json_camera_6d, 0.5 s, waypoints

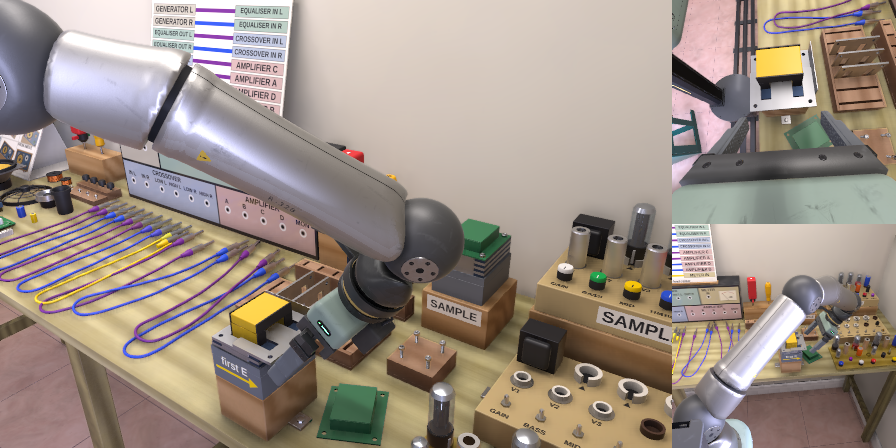R -27 143 673, -47 58 67, 61 -34 72, 104. Camera 539, -3 -91 -41
{"arm": {"position": [-0.027, 0.143, 0.673], "rotation": [-0.644, -0.742, 0.189, 0.606, -0.343, 0.717], "gripper": 0.104}}

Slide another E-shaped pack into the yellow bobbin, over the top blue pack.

{"arm": {"position": [-0.028, 0.144, 0.672], "rotation": [-0.643, -0.742, 0.188, 0.606, -0.344, 0.717], "gripper": 0.075}}
